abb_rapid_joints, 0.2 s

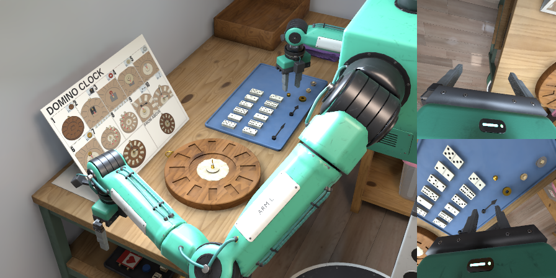R joints 0 42 -6 106 43 -97 50, 451 -432 100, 0 1 -100, -56 -83 -1, 40. L joints 26 42 -28 89 48 -95 20, 574 401 122, 0 0 -100, 0 -100 0, 110. Torso joints 775. Base. Camera -80 1058 1155, 39 -66 -64, -87 -49 -2
T_ROB_R: MoveAbsJ [-0.3,42.3,-6.2,105.8,42.6,-97.0,49.6], vmax, fine, tool0;
T_ROB_R: g_MoveTo 40.1;
T_ROB_L: MoveAbsJ [26.0,42.1,-27.8,89.0,47.9,-95.3,19.6], vmax, fine, tool0;
T_ROB_L: g_MoveTo 110.0;
Set_torso [775.1];
Set_base [0.0,0.0,0.0];

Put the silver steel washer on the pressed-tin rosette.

T_ROB_R: MoveAbsJ [-4.0,47.8,-1.6,101.3,47.9,-92.3,38.8], vmax, fine, tool0;
Set_base [0.0,0.2,0.0];
